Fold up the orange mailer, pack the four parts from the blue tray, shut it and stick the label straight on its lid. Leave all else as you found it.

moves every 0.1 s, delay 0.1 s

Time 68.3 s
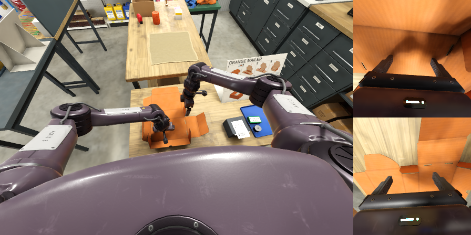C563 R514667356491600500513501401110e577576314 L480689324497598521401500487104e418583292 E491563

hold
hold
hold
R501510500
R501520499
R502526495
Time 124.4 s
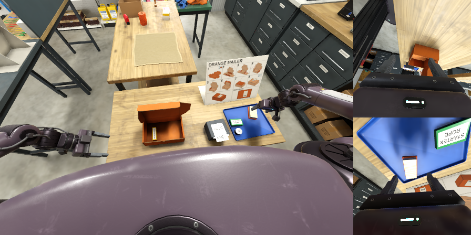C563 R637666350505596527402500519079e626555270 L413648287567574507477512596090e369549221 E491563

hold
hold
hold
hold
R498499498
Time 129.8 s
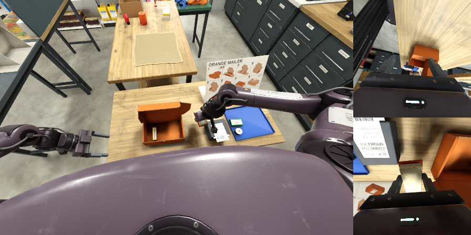C563 R530657328492596526405500468054e607570296 L414649287567574507477512597090e369549221 E491563

R448503483500495500500e458520528
R448502483e453520526
R448503483e448520523
R448503483e445518519
R449504483e444516514
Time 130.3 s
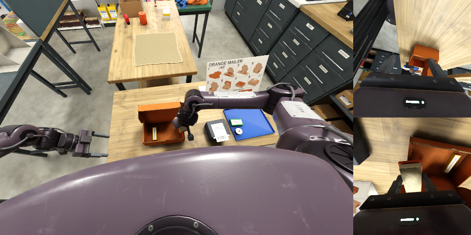C563 R501660319491596526407501464054e581581309 L414649287567574507477512596090e370549221 E491563

R451505484500501501500e446513508
R455509487500503501500
R466519495500508500500
R478531502500513500500
R490539507500514501500
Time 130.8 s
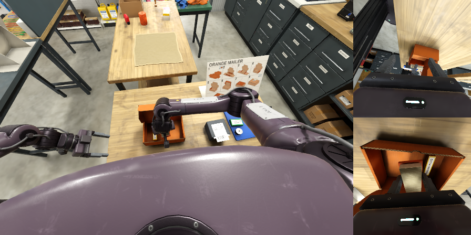C563 R479669316494596527403501476054e556589310 L414648287567574507477512597090e370549221 E491563

R498542508500512501500
R502536506500508501500e494508494
R503527503e495504497
R502517501e497502498
R501509499
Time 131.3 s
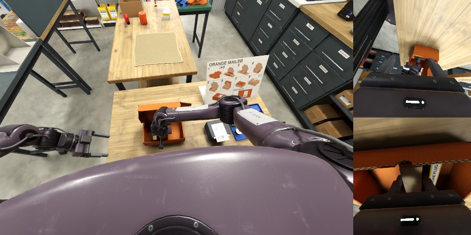C563 R478686318497596527401500488054e553593306 L414648287567574507477512597090e370549221 E491563

R501503499
hold
hold
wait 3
R502499499
hold
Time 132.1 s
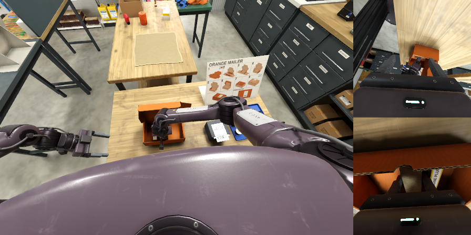C563 R478687318497596527401500488054e553594306 L414648287567574507477512597090e370549221 E491563

R502499499
hold
hold
hold
R501499500501500500511
hold
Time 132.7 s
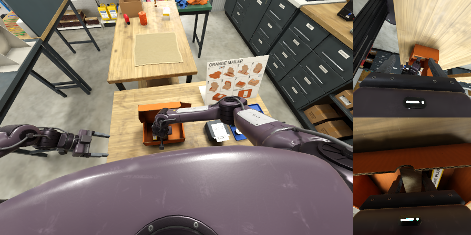C563 R479687318497596527401500488054e553594306 L414648287567574507477512597090e370549221 E491563

hold
hold
hold
R501500499
R501495499
R501486499
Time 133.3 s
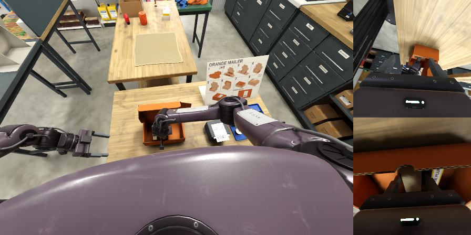C563 R479687318497596528401500488065e553593306 L414648287567574507477512597090e370549221 E491563

R501474498500498500500e507502498
R502460495500493500500
R506454493500489500491
R512454492500487500500e512486511
R524463493500492499500e518477516
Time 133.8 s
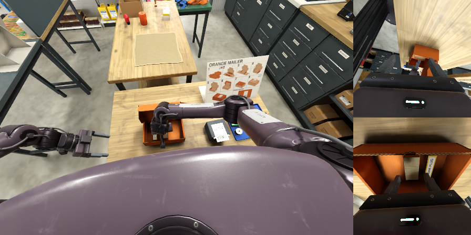C563 R480669316493596527403500476065e560591308 L414649287567574507477512597090e370549221 E491563

R539478497500500499500e527469517
R551489499499508499500e536468513
R559495500499512500500e544476502
R561496500500513500500e549485492
R560497500500514500500e549488485
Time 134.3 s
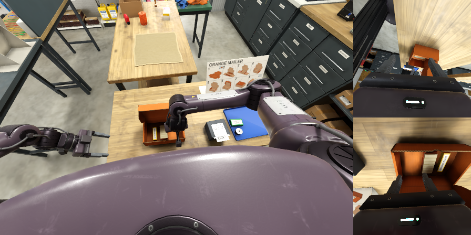C563 R505659315495596527401500484056e582577311 L414648287567574507477512597090e370549221 E491563

R559498500500514500500
R560500500500515499500
R559502500500516500500
R558504500500517500500
R559505500500518500500
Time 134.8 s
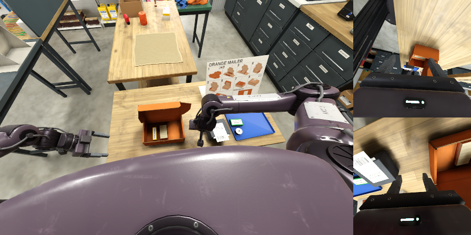C563 R537659316503596528401500513056e609570295 L414648287567574507477512597090e370549221 E491563

R559506500500519500500
R559506500500519500500
R558506500500519500500
R558506499500518500500
R559506499500518500500
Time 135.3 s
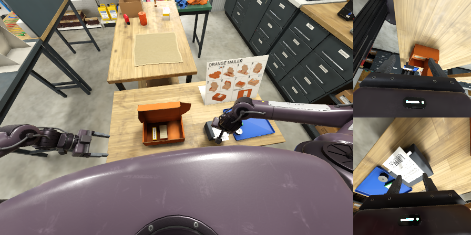C563 R568663316513596524412500547056e624558275 L413648287567574507477512597090e369549222 E491563

R558506500500519500500
R555506499500518500500
R545504499500514500500
R532503499500510500500
R518501499500506500500
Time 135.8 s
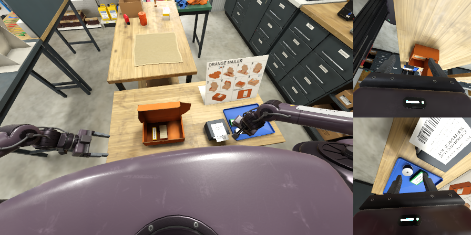C563 R597666316520596519431500572056e628551264 L413648288567574507477512597090e369549222 E491563

R507500499
hold
hold
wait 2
R499500499
hold
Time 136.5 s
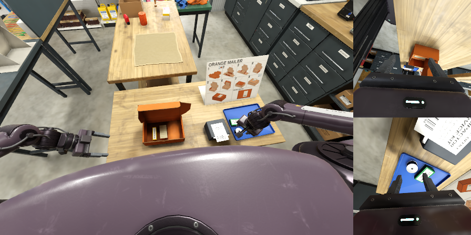C563 R600666316520596518433500574056e628550264 L413648288567574507477512597090e369549222 E491563

R499500498
hold
hold
hold
R502508501501502500500
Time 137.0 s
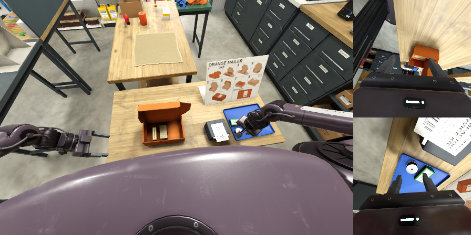C563 R599666316520596518433500574056e628550264 L413648287567574507477512597090e369549222 E491563

R504518503501503500500
R506529504500504500500
R507535506500505500500
R506533505
R506526503500501500500e493512515
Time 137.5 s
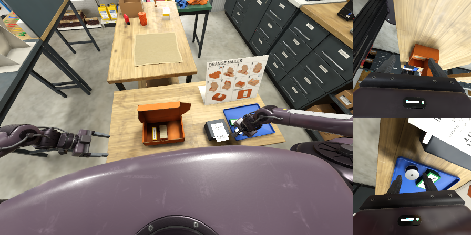C563 R602682319522596517438500579056e625559271 L413648287567574507477512596090e369549222 E491563

R504517502e495507511
R502509502
R501505499
hold
hold
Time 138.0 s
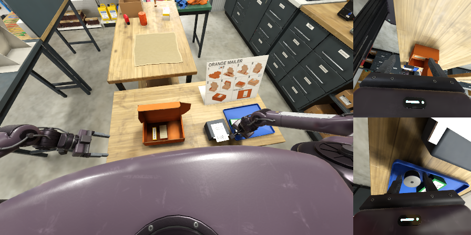C563 R603688320522596517439500579056e624561274 L413649287567574507477512597090e369549222 E491563

R501499500500500500475
hold
hold
hold
hold
hold
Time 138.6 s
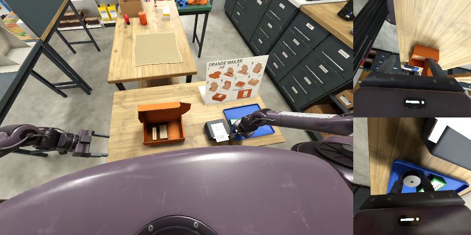C563 R604687320522596517439500579043e624561274 L413649287567574507477512597090e369549222 E491563

hold
hold
R500492499
R500481499
R500466499
R499454498
